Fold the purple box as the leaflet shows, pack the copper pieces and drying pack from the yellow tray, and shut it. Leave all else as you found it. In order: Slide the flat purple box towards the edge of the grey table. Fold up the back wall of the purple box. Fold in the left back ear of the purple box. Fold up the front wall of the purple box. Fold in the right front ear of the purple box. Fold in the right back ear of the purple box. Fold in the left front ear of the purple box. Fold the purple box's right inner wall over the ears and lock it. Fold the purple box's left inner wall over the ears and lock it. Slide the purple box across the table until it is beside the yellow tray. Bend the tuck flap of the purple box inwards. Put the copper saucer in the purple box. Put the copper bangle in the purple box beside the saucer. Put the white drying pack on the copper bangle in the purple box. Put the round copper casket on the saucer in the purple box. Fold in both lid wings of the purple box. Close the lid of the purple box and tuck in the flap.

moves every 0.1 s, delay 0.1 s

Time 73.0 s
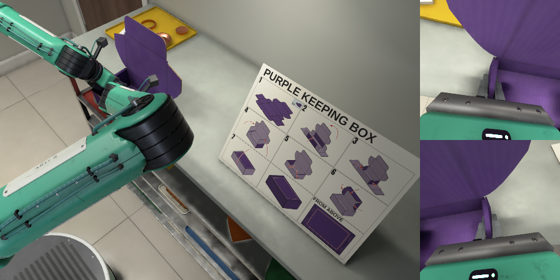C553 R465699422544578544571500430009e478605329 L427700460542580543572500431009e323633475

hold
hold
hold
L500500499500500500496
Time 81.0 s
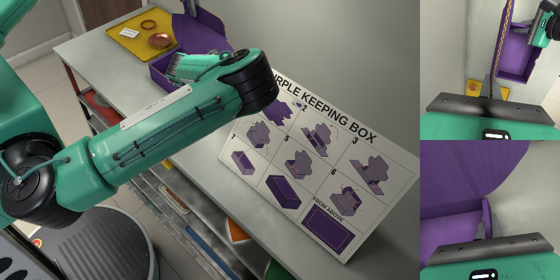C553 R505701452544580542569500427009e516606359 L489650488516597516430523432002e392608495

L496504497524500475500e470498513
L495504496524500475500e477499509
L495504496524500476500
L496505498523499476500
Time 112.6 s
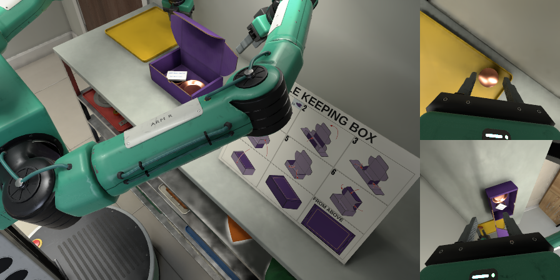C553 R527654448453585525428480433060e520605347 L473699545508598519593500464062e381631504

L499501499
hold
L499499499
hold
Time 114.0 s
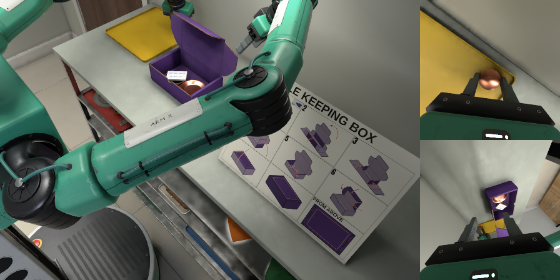C553 R527654448453585525428480433060e520605347 L472703545508598519593500464049e381632504

L498485498
L492476493501499500500e494486502
L480469484502497500500e477478506
L467467474502496499500
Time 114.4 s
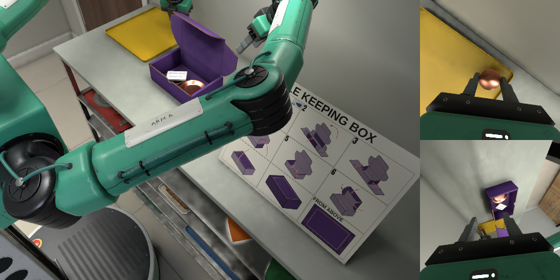C553 R527654448453585525428479433060e520605347 L470696543507598521594500465049e379629505

L456471466502495499500
L447476458503495499500e446483508
L438479451503495500500e441485505
L440483452502494500500e447491502
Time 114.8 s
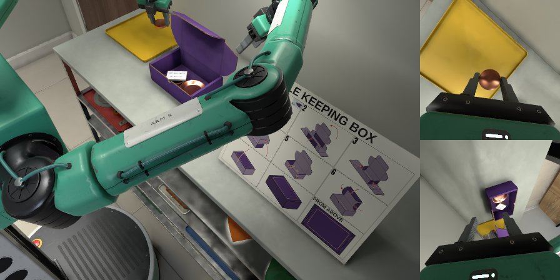C553 R527654448453585525428480433060e520605347 L454685530508596525596500470049e357620509

L451487460502494500500e460496500
L474492466501496500500e484496499
L501496465500497501500
L526498456500497501500
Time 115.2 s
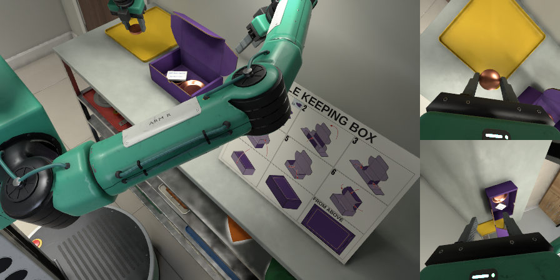C553 R527654448453585525428480433060e520605347 L435679511507595529598499478049e339617509

L543498443500497500500e561491495
L550498437500498500500e572490489
L551498439500499500500e572492484
L548500444e567498481
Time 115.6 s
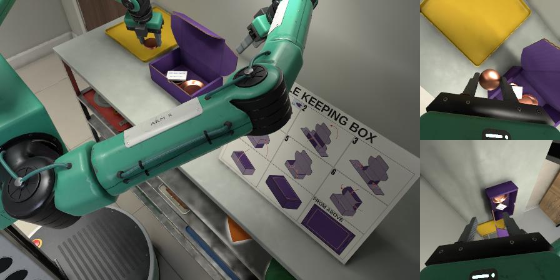C553 R527654448453585525428479433060e520605347 L450679491505596529598500482049e362613507

L544501450e561500478
L540504456e554503477
L537507462499499499500e548507477
L533516469498497500500e542513479
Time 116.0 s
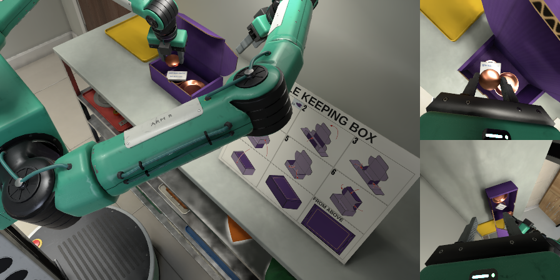C553 R527654448453585525428480433060e520605347 L471680469505596529598500482049e388612498

L529529477496495500500e536522482
L523538486495494500500e525526488
L516538494494494500500
L508530499496496500500
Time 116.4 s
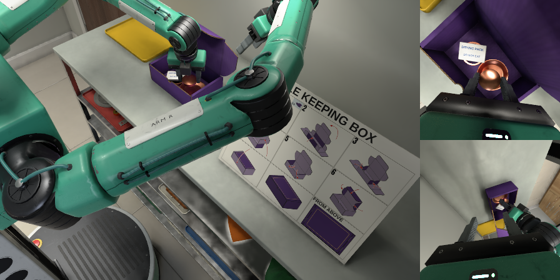C553 R527654448453585525428480433060e520605347 L485694458502597523599501490049e404619490

L502520500
L499510500
L498503500500500499500
hold
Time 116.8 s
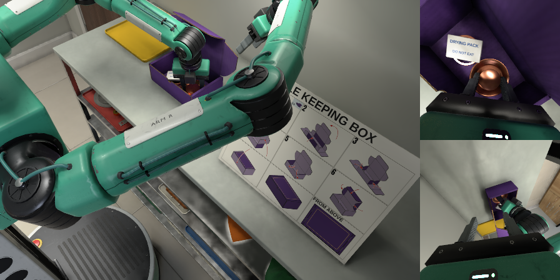C553 R527654448453585525428480433060e520605347 L487702458501598521600500492049e406626489

L499500500
hold
R499499500500500500490 L499500500500500500510
L499500500500500500508
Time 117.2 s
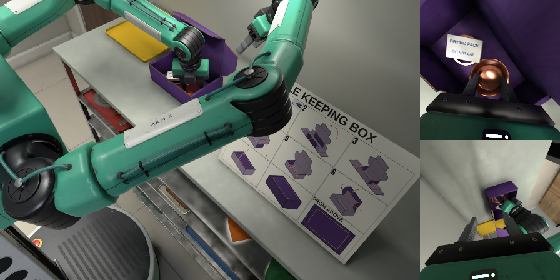C553 R527654448453585525428480433059e520605347 L486702458502598521600500493049e406626490

hold
hold
R498499499500500499500 L498492500
R498499499501500499500 L497479500501501500500
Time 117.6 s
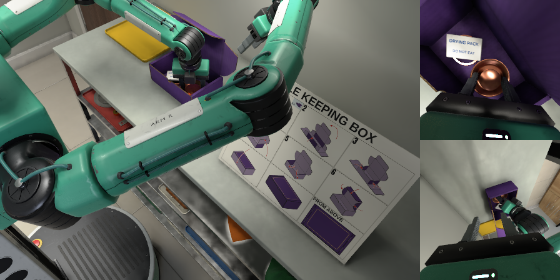C553 R527654448453585525428480433050e520605347 L486702458502598521600500493054e406626490

R498499499501500499500 L490465503503503500500
R498499499501499498500 L479456508506506499500e482470508
L467459519507511498500e466470517
R498498500501500499500 L456470531505516498500e448481527
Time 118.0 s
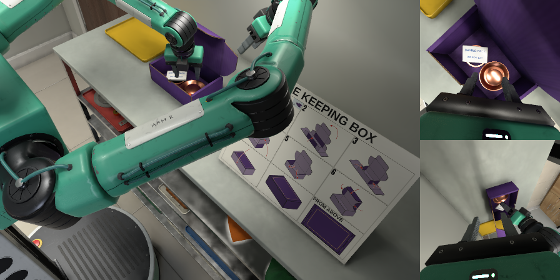C553 R527654448454585526429482432050e520605346 L481687461504596526599499486057e402618492

R498499501501500499500 L451481541501520498500e432493533
R498499501501500498500 L450486546499524497500e421500532
L456486544499527496500e421505525
R498499498501500499500 L464484538499530496500e427508517
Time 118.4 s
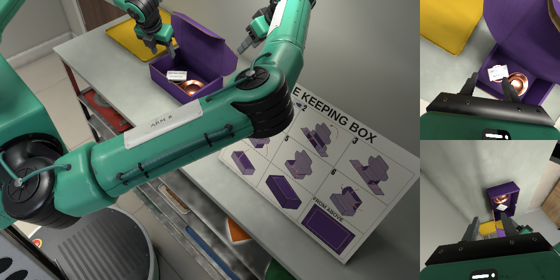C553 R527654448456586527428484432050e520604345 L460679478518595525589495455057e373612504

R498499498501500499500 L474482533499533496500e437511510
R499500498501500499500 L481481531499535496500e444513506
R499500498 L487480527499536495500e458511502
R499500498501500499500 L495480521499535496500e473509501
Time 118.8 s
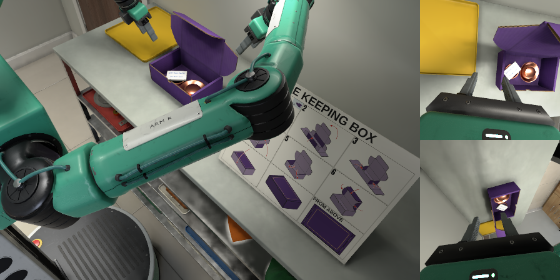C553 R527654448457586528428486432050e521604344 L450672491532594513562490422057e344616509

R499500498 L502478517499535496500e489505500
R499500498 L507476516499535496500
R499500498 L511474518499535495500
R498500498 L514477518499535494500
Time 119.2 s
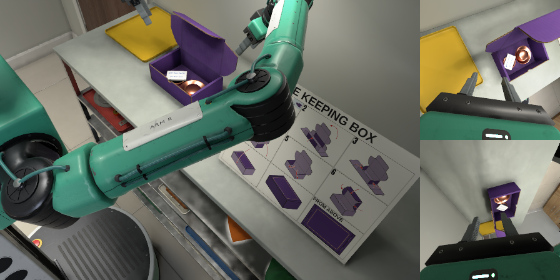C553 R526654447458586528428487432050e521604343 L451661501540591489507486401057e336619509

R498500498501500499500 L516482517499536494500
R498500498 L517487515500536494500e534505501
R498500497 L522495509500536494500e542504499
R498500497 L530501501499535494500
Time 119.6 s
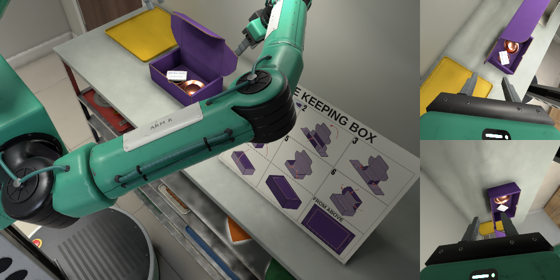C553 R525655447458586529428488432050e521604342 L457655509536588468455486412057e346622510

R496505499 L530509493500527496500
R493513503 L521515488501513498500
R487523507 L511520486
R482530510e500510513 L505526486
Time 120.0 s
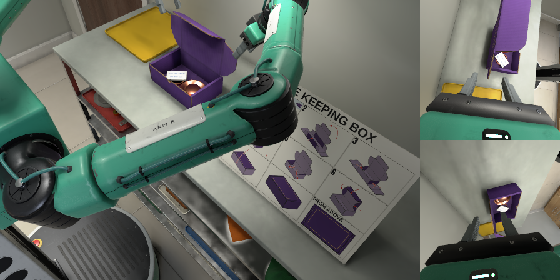C553 R524659448458586529428488432050e521605341 L469660506527586457429488430057e363625509

R485527509e500510513 L503523489500500500500
R493514504 L501512495
R499502500
hold
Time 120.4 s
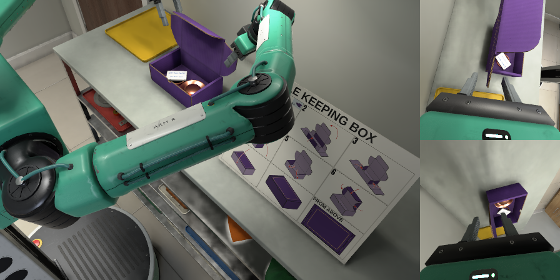C553 R519668451458586529428488432050e522608344 L470668503527586457429488430057e364629509

hold
hold
hold
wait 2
R496497497499513499460 L497498496501488501460
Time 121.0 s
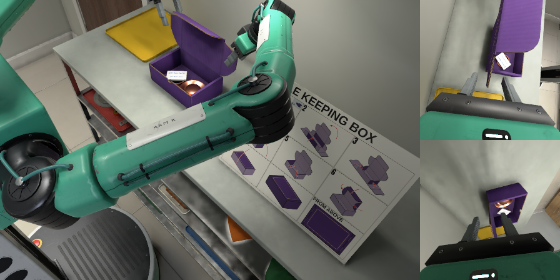C553 R519668451458586529428488432050e522608344 L470667503527586457429488430057e364629509

R492496494498527498460 L495497493502475502460e480492503
R488494493498532497460 L493495491503470502460e476486502
R488496493498532497471e489466489 L493496490504470502467
R489498496498532497500e484462497 L495498490503469502500
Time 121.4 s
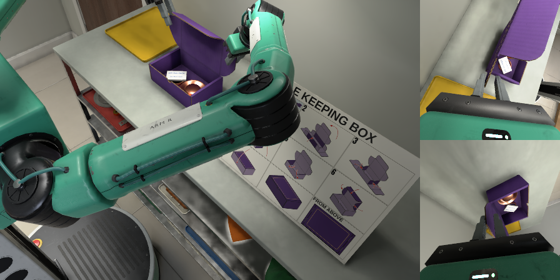C553 R516667449471588538410489458010e521600337 L468666501536588469453489413015e356625510

R490499497498532497500e485468501 L496499490503468502500
R489500497497532497500e487478505 L497499490504467502500
R489500498497532497500e487482510 L498499488504467502500
R490500499497532497500e487485516 L499499488503467502500e512487497
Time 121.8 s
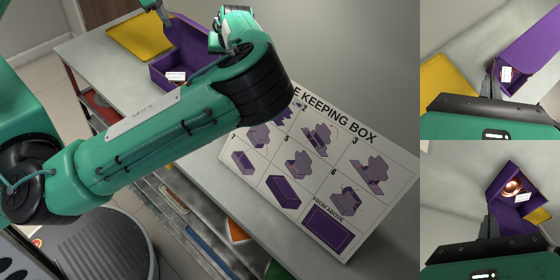C553 R511666449495590544400493504002e514585336 L467666496544589492498493400002e351618509

R489501501498533497500e489491521 L500500488503467502500
R490501502498533497500e491496524 L502500489503468502500
R490502503499532498500e491500528 L503500489503468501500
R491502504499532498500e488500532 L505501489503467501500
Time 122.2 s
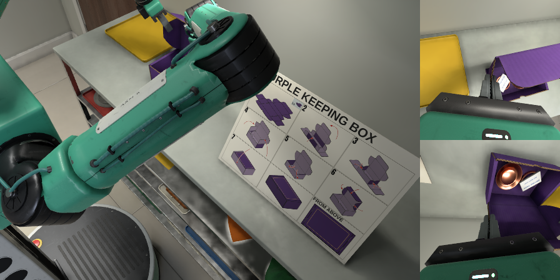C553 R506666449520590539413498549002e509580343 L468666491541590517544497410002e357611507

R492502504499531498500e483496534 L505501490503469500500
R495502503499521499500e487497524 L503501493502481500500
hold
hold
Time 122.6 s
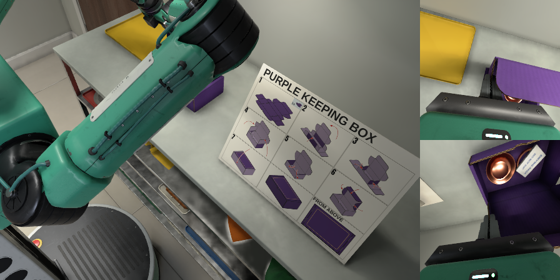C553 R502666452537588529438501578002e502577354 L470666487530589535576500435002e369606504

hold
R497507492507502492506e503502499 L494505494509499493506
R492513486516502484500e506506497 L488510488517499484500
R489517483519501481500e513519502 L485514486520500481500
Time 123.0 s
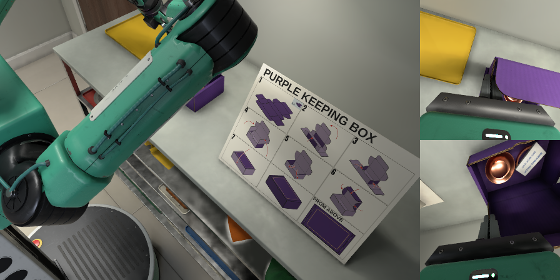C553 R502667451541585532439500579002e502577354 L469667486534585540577500436002e368605504

R490518486519501480500e513526512 L487515488520500481500
R492520489519502480500 L489517490520499481500
R493521490519502481500 L490518491520499481500
R494522491520502481500e499537539 L491519492520499480500
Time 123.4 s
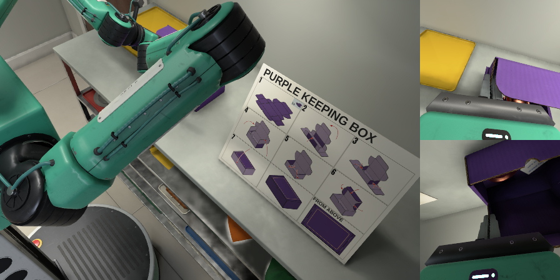C553 R497674446562556555437494577002e506585358 L464673481555556561576497435003e369611505

R495521493519502482500e496539541 L492519493519499481500
R497513495512502489500 L494512495512499488500
R499505496504501496500
hold
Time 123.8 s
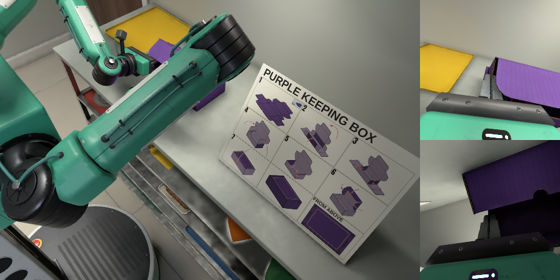C553 R494682444572525565435490576002e505598372 L461680478566524572574495433003e378623505

L499499499
R500499499500500500500
hold
hold
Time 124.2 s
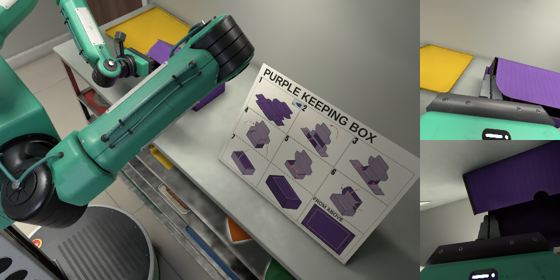C553 R494682443571524566434490575002e505598372 L461680478565524572575495434002e378623505

hold
R500499499501501500514
hold
hold
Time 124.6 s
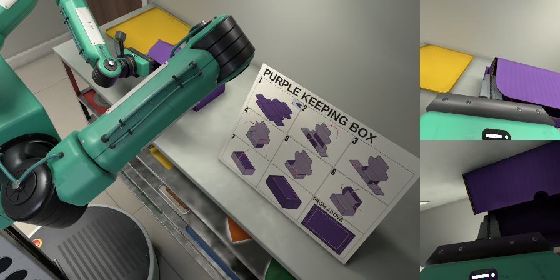C553 R494682443572525565435490575013e505598372 L461680478565524572575495434002e378623505

hold
R498499499
R490497489500501500500
R482495478e498498502
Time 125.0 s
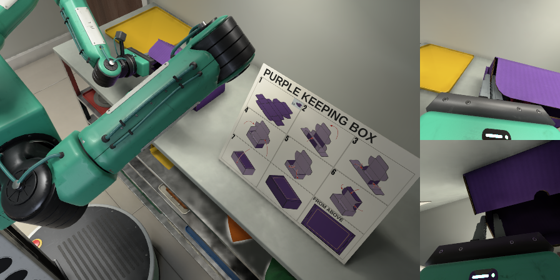C553 R494681443572524565435490576016e505599372 L461680478565524572575495434002e378623505

R492490474496498501500e505487483
R511485477491494503500e521482451
R523480483485492511500e532484419
R525475490482492519500e531488404
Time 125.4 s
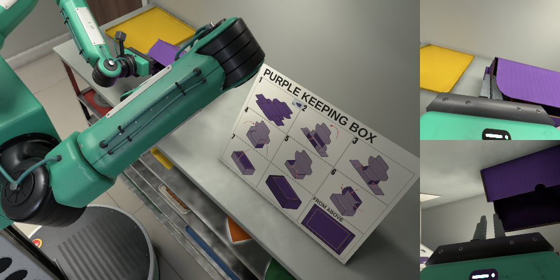C553 R493677433568533566432495573016e508594363 L461680478565524572575495434002e378623504

R519473498482493525500e522497414
R513475505484494528500e512501438
R509478511485495530500e509508462
R506482517485495530500e512523485
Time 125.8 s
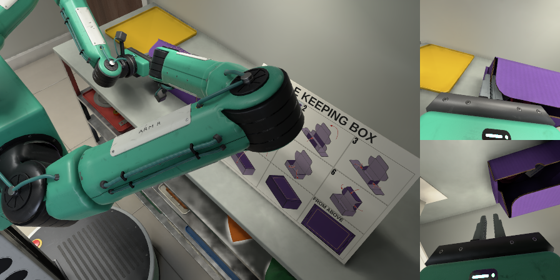C553 R502666433542570557429487569016e518591329 L461680478565524572575495434002e378623505

R504486521484493530500e515538506
R497491531483491532500e512541532
R486494541482489533500e502533558
R472500546483488530500
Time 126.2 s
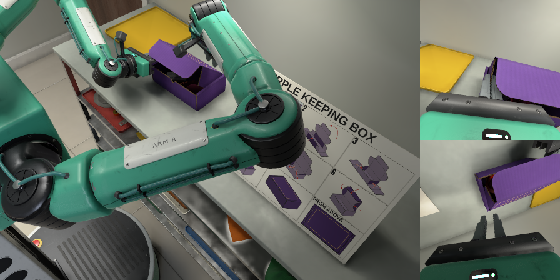C553 R502661445499592538432471567016e523604330 L461680478565524572575495434002e378623505

R463505544486489526500
R464511536489491520500
R469514527491493515500
R475512514494495510500
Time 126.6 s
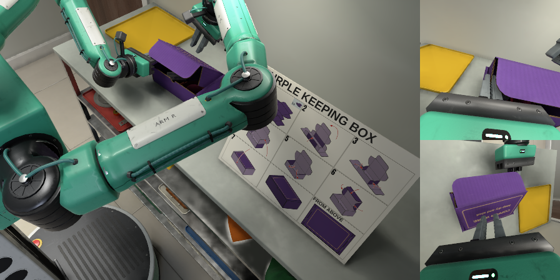C553 R490664461464592518434461564016e518615358 L461680478565524572575495434002e378623504

R481509503496497505500
R489504497498499502500
R495501498
R499499499500500500500
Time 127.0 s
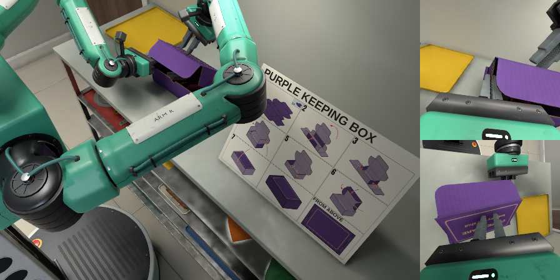C553 R482668465454588509434460563016e515620367 L461680478565524572575495434002e378623504

hold
L499499500500500500514
hold
hold
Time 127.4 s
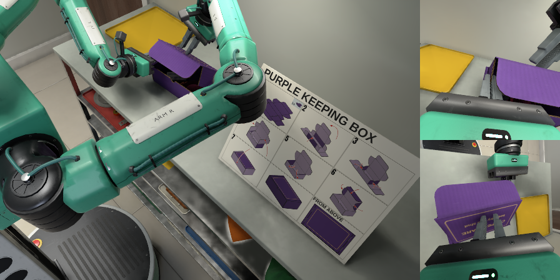C553 R482668465454588509434460563016e515620367 L461680478565524572575495434002e378623505

hold
hold
hold
hold
hold
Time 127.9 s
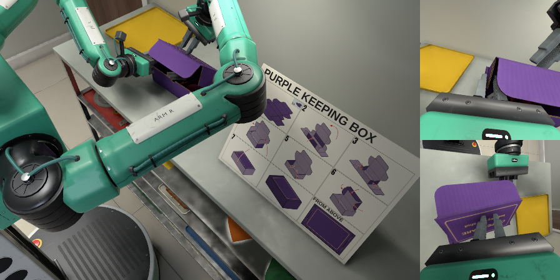C553 R482668465454588509434460563016e515620367 L461680478565524572575495434016e378623505

L499499498
L492497491
R500500499 L483494483e503500499
R500500499500499500500 L475492484498500503500e494494502
L470491492496501507500e478487506
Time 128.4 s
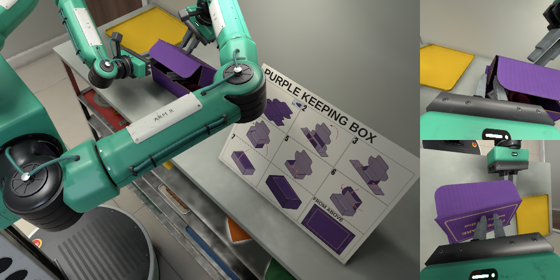C553 R482668465454588509434460563016e515620367 L457679475565524572575495434016e378623504

L471488498489502515500e460477507
L475483498482501522500e452469506
R500500499500499500500 L484476492477501524500e455475504
L495470485475500524500e474492503
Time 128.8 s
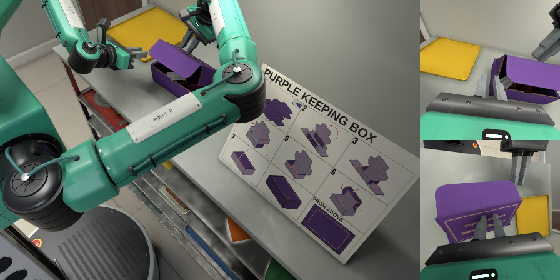C553 R482668465454588508434460563016e515620367 L446674473559548565574500433016e364614507

L511474479474500524500e503497499
L528484475474500523500
L539494470481500517500
L542500467489500510500
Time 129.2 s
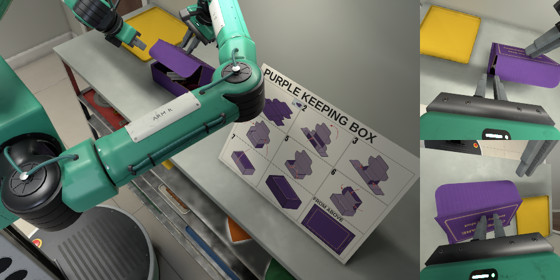C553 R482668465454588507433460562016e515620368 L448664466539581543574500433016e363610506

L535508471495500505500e548501484
L526515478e536505487
L516521487e523510493
R498500498 L509524493
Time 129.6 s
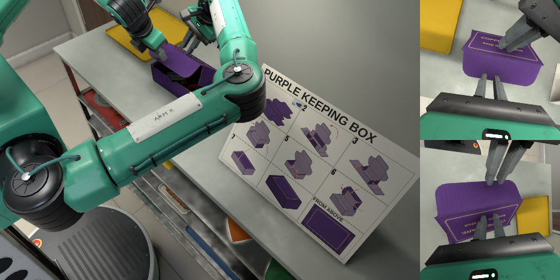C553 R482668465454588507433460562016e515620368 L465667454527592530574500433016e383610500

R498501498 L506522499
R498501498 L505519502
R497502497 L507516507
R497503497 L509514510
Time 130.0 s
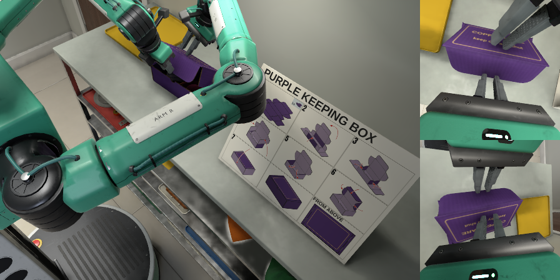C553 R482669464454588507433460562016e515620367 L469677453527591530574500433016e388615499

R497502497 L507508508
L503503503
hold
hold
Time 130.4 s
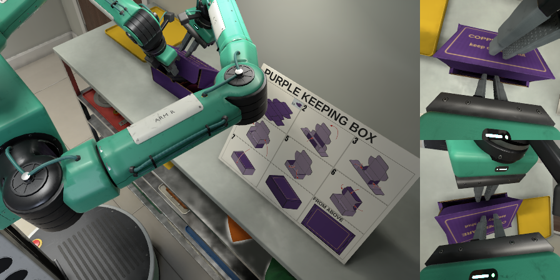C553 R481670464454588508433460562016e515620367 L472681456527592530574500433016e388618500

R497503496 L499505500
R494507494 L498511499500501499500
R493510493 L498510498
R493511493 L497504497
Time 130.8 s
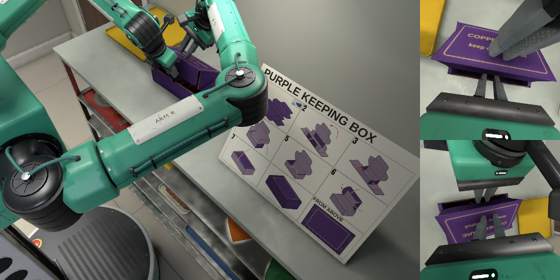C553 R480671463454588508433460562016e516621366 L471683456528591529574500432016e388619500

R493513493 L495500495
R493515493 L491497493e500497499
R494518493 L483492490e496492500
R494520494 L473488488
